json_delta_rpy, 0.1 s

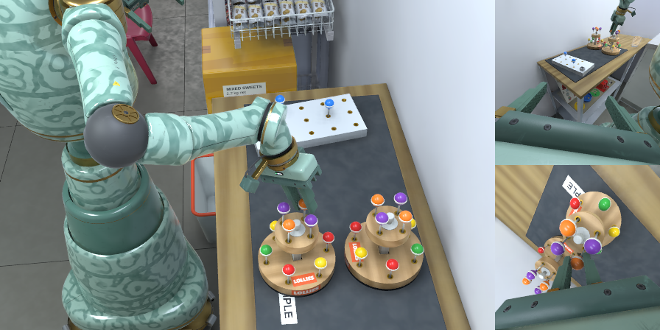R 245 -589 174, 20 -29 -93, -38 86 -35, 22. L 315 133 199, 27 -90 -35, -96 -20 -22, 110. Base. Camera -205 -1184 1095, 33 59 -73, 84 -54 -6

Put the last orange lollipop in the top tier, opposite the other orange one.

{"right": {"grip": 0.33}}
